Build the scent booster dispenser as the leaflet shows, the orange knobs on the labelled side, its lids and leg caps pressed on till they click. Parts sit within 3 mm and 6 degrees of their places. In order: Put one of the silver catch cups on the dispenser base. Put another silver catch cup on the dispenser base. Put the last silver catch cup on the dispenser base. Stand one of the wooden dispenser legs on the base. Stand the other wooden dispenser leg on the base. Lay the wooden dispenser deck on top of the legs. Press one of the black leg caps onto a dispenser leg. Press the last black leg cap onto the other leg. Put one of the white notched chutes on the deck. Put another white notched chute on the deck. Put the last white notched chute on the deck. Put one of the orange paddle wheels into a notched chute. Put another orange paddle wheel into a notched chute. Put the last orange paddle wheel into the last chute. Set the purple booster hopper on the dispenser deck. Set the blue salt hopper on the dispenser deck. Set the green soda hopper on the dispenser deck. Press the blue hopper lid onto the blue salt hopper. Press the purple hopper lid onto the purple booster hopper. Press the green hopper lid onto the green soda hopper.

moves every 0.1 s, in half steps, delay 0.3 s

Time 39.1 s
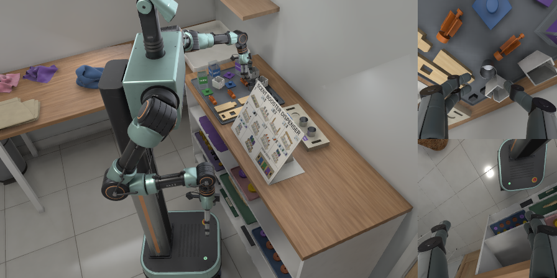C545 R480807446500599489510511599126t500425646i512574647m488574647e400747447 L539801679524597489537501593056t500537645i512464646m488464647e460724643

hold
L502510496
L502522500
L504526498
L506522496
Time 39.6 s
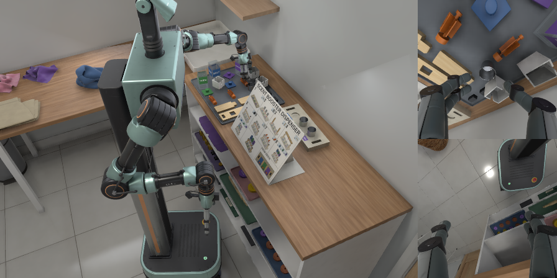C545 R480806447500599489510511599126t500425646i512574647m488574647e400747447 L538802679524596489537502593056t500537645i512464646m488464647e460724644

L504512496
hold
hold
hold
L500512496
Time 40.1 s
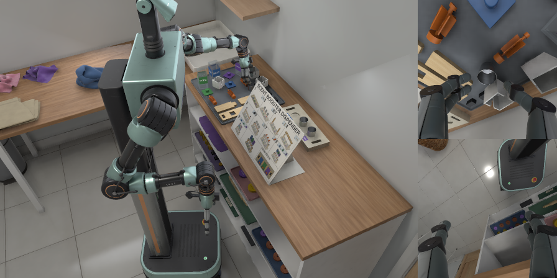C545 R480806447500599489510511599126t500425646i512574647m488574647e400747447 L539808679524596488537502593056t500537645i512464646m488464647e464727640

L504526496
L508534493
L508534493
L508532493
L506524496t500496500i500504500m500504500
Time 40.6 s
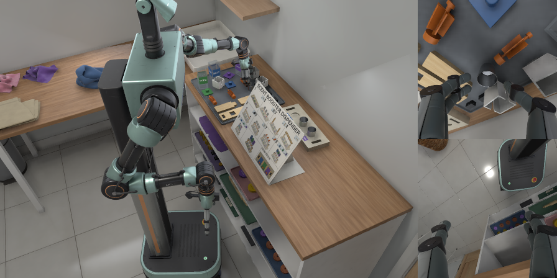C545 R480806447500599489510511599126t500425646i512574647m488574647e400747447 L540810679524596489537502593056t500537645i512464646m488464647e467729639

L502516496502500502500t500488500i500512500m500512500
L500510496
Lt500488500i500511500m500512500
Lt500496500i500503500m500503500
Lt500496499m500502499
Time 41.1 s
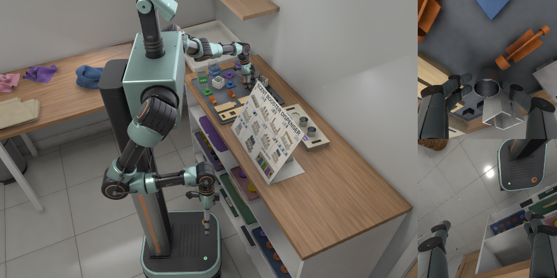C545 R480806447500599489510511599126t500425646i512574647m488574647e400747447 L542818678523597489537502593049t500534645i512467646m488467647e475730634

L498498498t500492497i500506498m500506498
Lt500488496i500509498m500509497
hold
Lt500487496i500511497m500511497
hold
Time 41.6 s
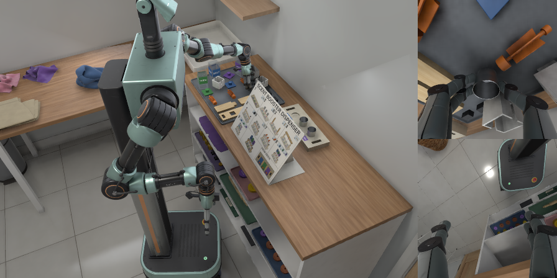C545 R480806447500599489510511599126t500425646i512574647m488574647e400747447 L542819678523597489537501593034t500526645i512474646m488475646e476730634

L498494498
L500486498i500510498
L500474498
L499464488500498500500
L500460470498494502500
L511464435496490504500
